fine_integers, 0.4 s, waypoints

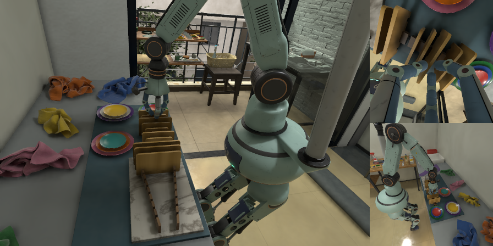R 333 -124 109, 0 0 -100, -1 -100 0, 16, tips 0 -16 146, 14 8 146, -14 8 147. Base. Camera 439 627 548, -24 -81 -53, -97 23 9
33289,-12352,10862,-31414,166,-1,1616,0,-1613,14648,1386,786,14635,-1382,844,14666,0,0,0

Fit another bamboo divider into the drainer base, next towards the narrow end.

33334,-12360,10466,-31413,168,-1,1628,0,-1593,14629,1399,779,14628,-1416,852,14679,-21,-12,-2
